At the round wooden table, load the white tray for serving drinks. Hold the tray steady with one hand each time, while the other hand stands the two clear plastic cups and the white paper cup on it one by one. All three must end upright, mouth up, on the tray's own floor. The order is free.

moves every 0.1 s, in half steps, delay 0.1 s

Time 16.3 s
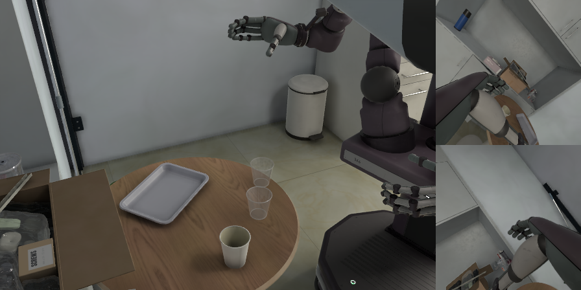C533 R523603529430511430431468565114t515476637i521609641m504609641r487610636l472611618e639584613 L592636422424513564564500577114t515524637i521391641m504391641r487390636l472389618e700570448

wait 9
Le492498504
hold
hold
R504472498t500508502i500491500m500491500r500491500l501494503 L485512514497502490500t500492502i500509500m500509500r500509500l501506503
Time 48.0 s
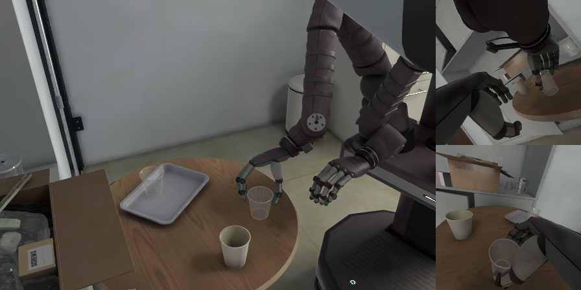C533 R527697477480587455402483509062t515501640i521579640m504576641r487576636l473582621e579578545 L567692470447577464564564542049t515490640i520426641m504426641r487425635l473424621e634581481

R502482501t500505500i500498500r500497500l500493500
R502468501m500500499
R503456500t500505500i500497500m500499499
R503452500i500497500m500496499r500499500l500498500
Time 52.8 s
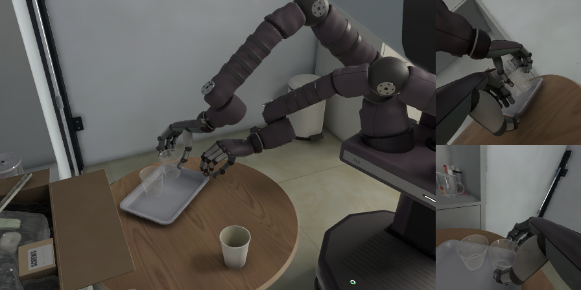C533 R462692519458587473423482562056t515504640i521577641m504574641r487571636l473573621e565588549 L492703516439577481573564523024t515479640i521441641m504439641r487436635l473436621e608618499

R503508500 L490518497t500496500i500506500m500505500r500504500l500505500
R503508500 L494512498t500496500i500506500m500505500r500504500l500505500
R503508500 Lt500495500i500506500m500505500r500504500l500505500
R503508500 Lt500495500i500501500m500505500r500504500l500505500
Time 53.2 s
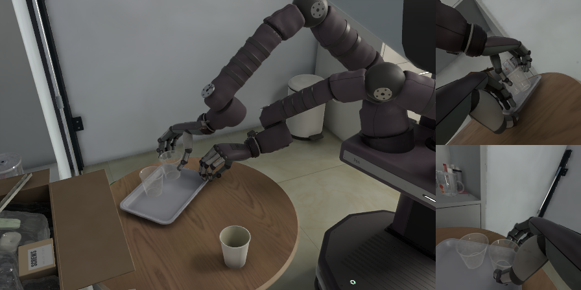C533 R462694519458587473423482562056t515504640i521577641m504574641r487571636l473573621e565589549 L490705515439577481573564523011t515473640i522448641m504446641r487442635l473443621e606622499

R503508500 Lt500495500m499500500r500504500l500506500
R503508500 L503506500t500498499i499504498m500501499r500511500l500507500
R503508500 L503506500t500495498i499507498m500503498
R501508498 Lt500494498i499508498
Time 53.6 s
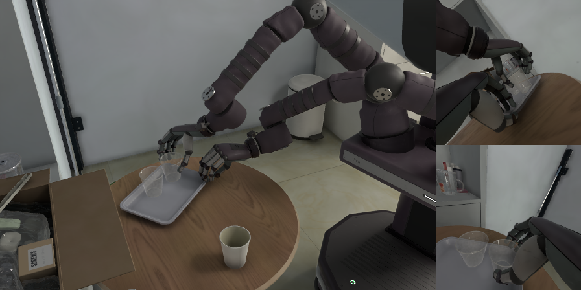C533 R462695519458587473423482562056t515504640i521577641m504574641r487571636l473573621e564590548 L490705515439577481573564523009t515472640i521449641m504447640r487451636l473451621e606622499

R500508500 Lt501493498i499506498r501501500
Lt501492498r501501500
hold
R503498500 Li500505498
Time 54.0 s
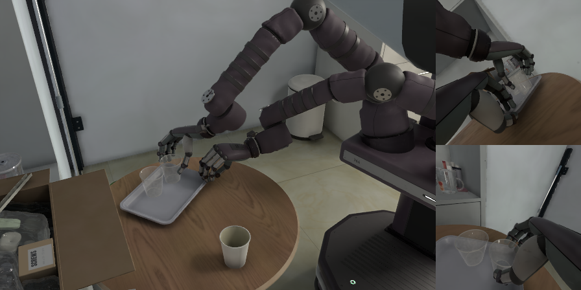C533 R462697519458587473423482562056t515504640i521577641m504574641r487571636l473573621e563590547 L490705515439576480573565523008t515471639i521450641m504447640r487451636l473452621e606622499

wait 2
R504498498t500501500i500499500m500499500
Rt499500500i500499500m500499500 L504504501
R504496498t500498500i500502500m500502500r500502500l500502500
R504492498t500496500i500505500m500504500r500505500l500505500
R504480498t500490499i500511500m500512500r500514500l500515500
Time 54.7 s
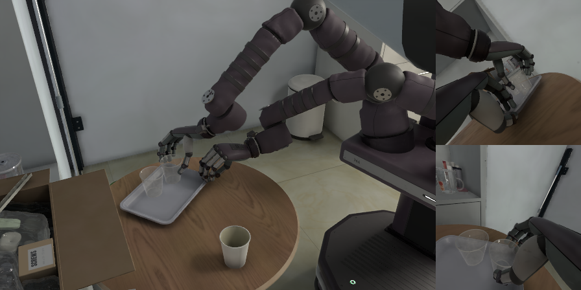C533 R463697519458587473423482562059t515503640i521578641m504575641r487572636l473574621e563590547 L490705515439576480573565523008t515471639i521450641m504447640r487451636l473452621e606622499

R505464496t500482499i500521500m500520500r500524500l500526500
R511440486i500516500m500519500r500521500
R517424470500498500500t500493500r500513499
R528430453500488500500
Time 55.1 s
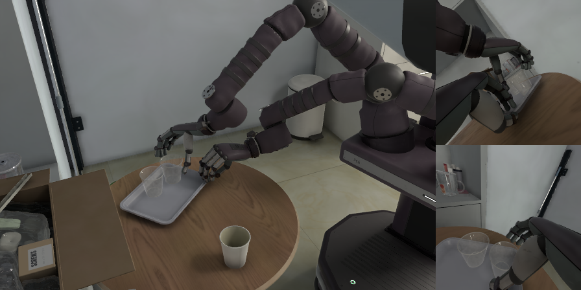C533 R463691518458587473423482562097t515485639i521598641m504597641r487597636l473601621e567587550 L490705515439576480573565523008t515471639i521450641m504447640r487451636l473452621e606622499

R537446438500474500500
R549468414500464500500
R559482394500458500500
R567490380500456500500
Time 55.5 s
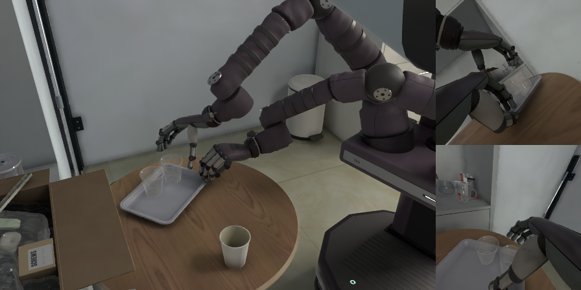C533 R469683507462587468416482551098t515485640i521599641m504599641r487599636l473602621e571583551 L490705515439576480573565523008t515471639i521450641m504447640r487451636l473452621e606622499

R569494374500456500500
R570496373500456500500
R571496371500456500500
R571496371498454499500
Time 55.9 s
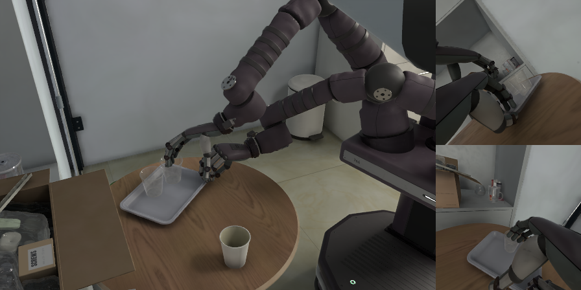C533 R480682487471587460406482529098t515485640i521599641m504599641r487599636l473602621e573582548 L490705515439576480573564523008t515471639i521450641m504447640r487451636l473452621e606622499

R571496371500454500500
R571494371500454500500 Li500504498r500502499
R571494371500456500500
R570496373500456500500
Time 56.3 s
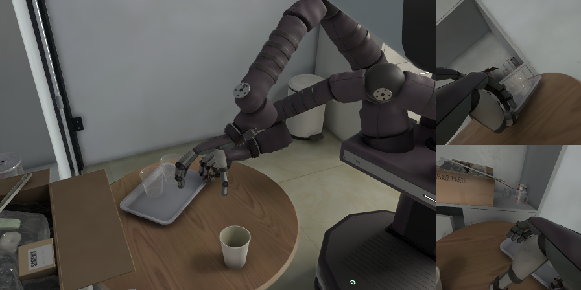C533 R492682466482587454402482505098t515485640i521599641m504599641r487599636l473602621e573582543 L490705515439576480573564523008t515471639i521450641m504447640r487451636l473452621e606622499

R569496374498458499500
R562496384498460499500
R558494396497464500500
R547494413499470502500
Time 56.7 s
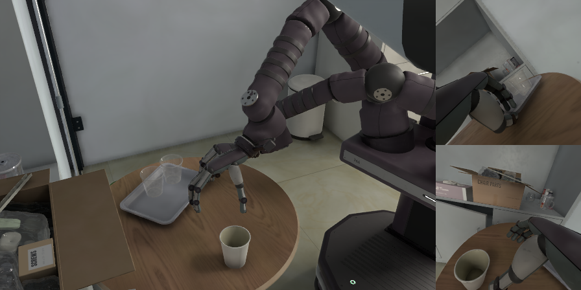C533 R501682448492587452403483485098t515485640i521599641m504599641r487599636l473602621e573584538 L490705515439576480573564523008t515471639i522450641m504447640r487451636l473452621e606622499

R537494430499476502500
R524496455
hold
R506498492
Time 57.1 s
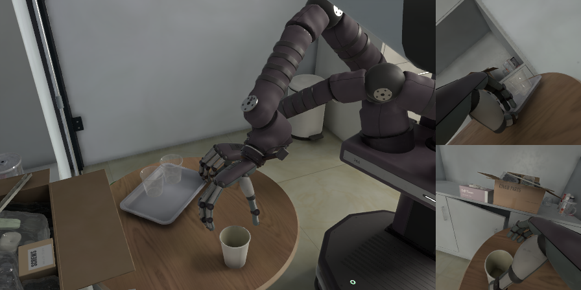C533 R508681435499587451406482470098t515485640i521599641m504599641r487599636l473602621e571586535 L490705515439576480573564523008t515471639i522450641m504447640r487451636l473452621e606622499

R504498498
hold
hold
hold
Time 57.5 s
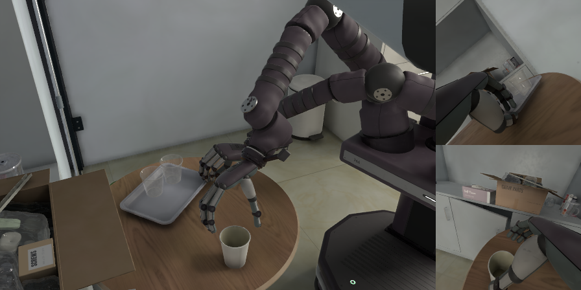C533 R509681435499587451406482470098t515485640i521599641m504599641r487599636l473602621e571586534 L490705515439576480573564523008t515471639i522450641m504447640r487451636l473452621e606622499

R502498501500498500500
R502500501
hold
R504500501500500500500
hold
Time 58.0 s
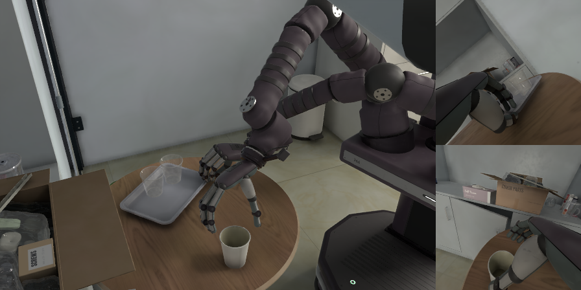C533 R509681435500587451406482469098t515485640i521599641m504599641r487599636l473602621e571587535 L490705515439576480573564523008t515471639i522450641m504447640r487451636l473452621e606622499

hold
R502498501
hold
R500510500t500505500i500496500m500495500r500494500l500496500
R500530500
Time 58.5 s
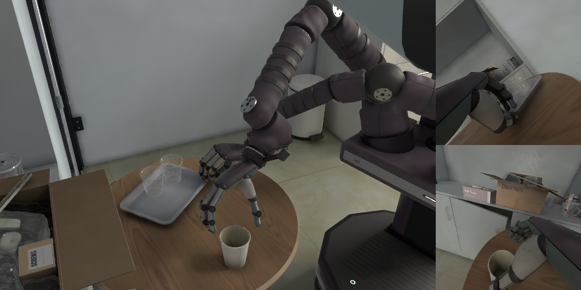C533 R509681435500587451406483469098t515486640i521598641m504599641r487599636l473601621e571587535 L490705515439576480573564523008t515471639i522450641m504447640r487451636l473452621e606622499

R500550500i500496500m500495500r500494500l500496499
R503558500t500503500i500496500m500495500r500495500l500496499 Li499504499m500501500
R501554498t500503500i500496500m500495500r500495500l500496500
R500546500t500503500i500496500m500495500r500495500l500495500
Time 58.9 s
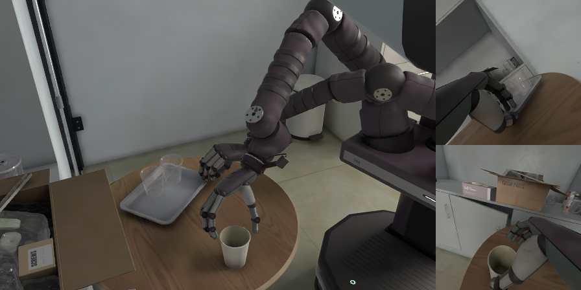C533 R508688435500587451406483469087t515491640i521593641m504592641r487592636l473595620e570589531 L490705515439576480573564523008t515471639i521450641m504447640r487451636l473452621e606622499

R500532500t500503500i500495500m500495500r500495500l500494500
R503518500t500503500i500495500m500495500r500495500
Rt500504500i500495500m500495500r500495500l500495500
Rt500504500i500495500m500495500r500495500l500494500
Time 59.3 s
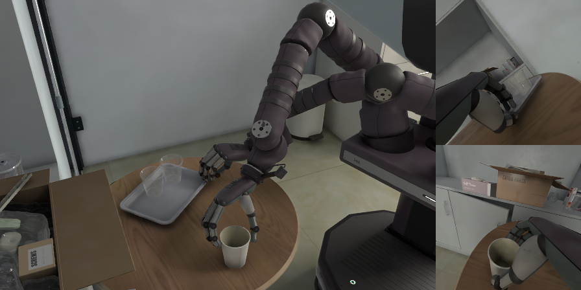C533 R508694435500587451406483469077t515495640i521587641m504585641r487585636l473589620e566592531 L490705515439576480573564523008t515471639i521449641m504447641r487451636l473452621e606622499

Rt500504500i500495500m500495500r500495500l500494500
Rt500504500i500495500m500495500r500495500l500495500
Rt500504500i500495500m500494500r500495500l500495500
Rt500499500i500499500m500494500r500495500l499495500
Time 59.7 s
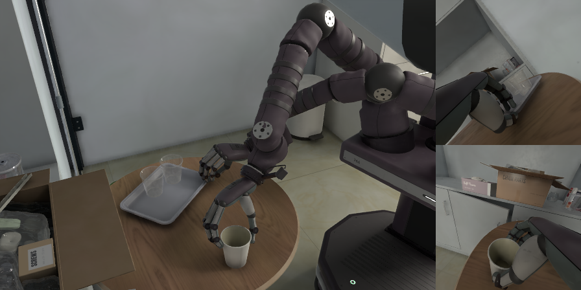C533 R508694435500587451406483469065t515500640i521581641m504578641r487578636l473581620e566593531 L490705515439576480573564523008t515471639i521449641m504447641r487451636l473452621e606622499

Rt500501500i500499500m500499500
Rt500505500i500498499m500500499l500498500
Rt500506500
Rt499506500i500496500m500497499r500498500l500498500
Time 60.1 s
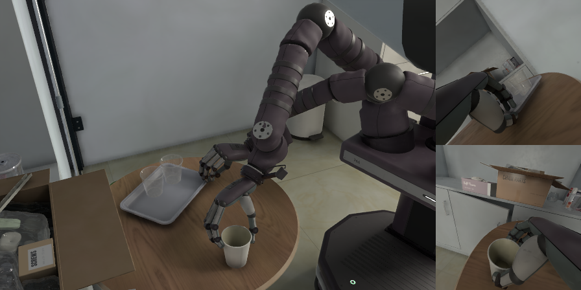C533 R508694435500587451406483469062t516501640i521580640m504577641r487574636l472576620e566593531 L490705515439576480573564523008t515471639i521449641m504447641r487451636l473452621e606622499

R503490500t499504500
R503476500
R502462501
R502452501
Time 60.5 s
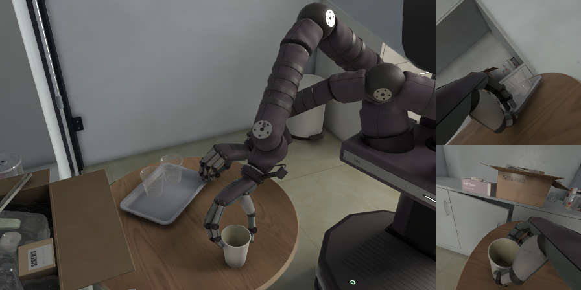C533 R509693435500587451406483469060t515502640i521579641m504576641r487572636l472575620e567591531 L490705515439576480573564523008t515471639i521449641m504447641r487451636l473452621e606622499

R501456498
hold
R501484498
hold
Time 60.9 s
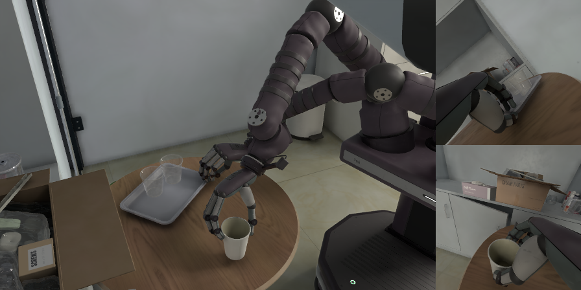C533 R508687435500587451406482469059t515503640i521578641m504576640r487572636l472575620e571588530 L490705515439576480573564523008t515471639i521449641m504447641r487451636l473452621e606622499

hold
hold
R485496516
R469496532500502500500t501505499i500495499m500496500r500497500l500497500
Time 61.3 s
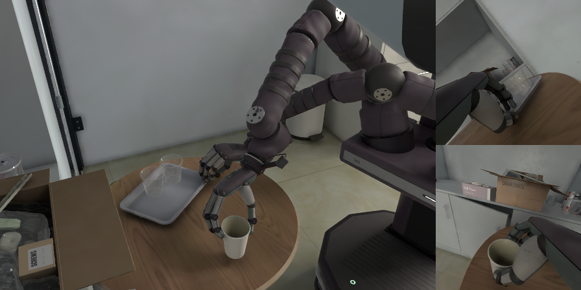C533 R508686435500587451406483469059t515503640i521578641m504575640r487572636l472575620e571588530 L490705515439576480573564523008t515471639i521449641m504447641r487451636l473452621e606622499

R460496540e500496503
R461498538500502500500e522492474
R464494535500502500500e535490456
R466492535t499504500e531492458
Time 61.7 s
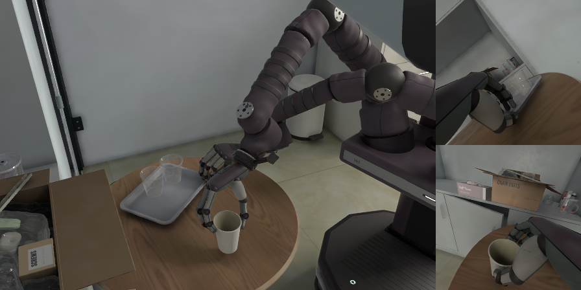C533 R502686441500587451406483470056t516505640i521577641m504574641r487569636l472572620e574586528 L490705515439576480573564523008t515471639i521449641m504447641r487451636l473452621e606622499

R462490537500504500500e520496473
R446490552e505502486
R429492569500506500500e495508494 Lt500494498m500502499
R412492584502506501500e483514500
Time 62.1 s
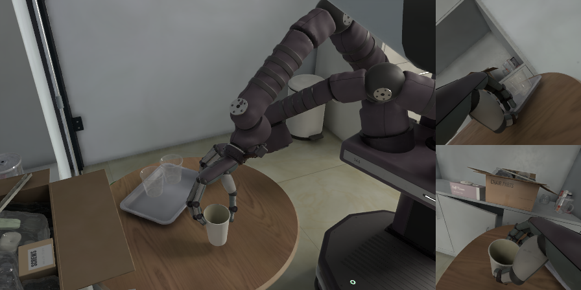C533 R495685448499587450406483472054t515506640i521576640m504574641r487569636l472572620e576586525 L490705515439576480573564523008t515471639i521449641m504447641r487451636l473452621e606622499

R407490591502506501500e476518505
R403488593502506501500e470522507
R403488593499506502500e466526509
R403488593499506502500e462530511
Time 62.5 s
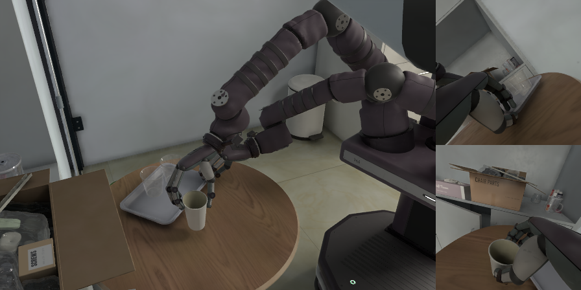C533 R482684460498587451405483474053t515506640i521576640m504573641r487569636l472572620e573588526 L490705515439576480573564523008t515471639i521449641m504447640r487451636l473452621e606622499

R405492591499506502500e459534512
R412502584500508500500e455540514
R424518575e452544514
R445538554
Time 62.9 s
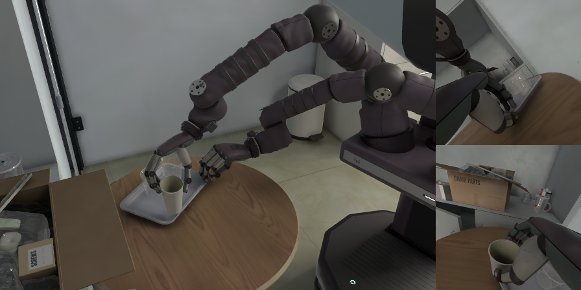C533 R464684476496587451404483478053t515507640i521575640m504573641r487569636l472572620e565595528 L490705515439576480573564523008t515471639i521449641m504447640r487451636l473452621e606622499

R462550537
R483552520
R493542510
R500526503
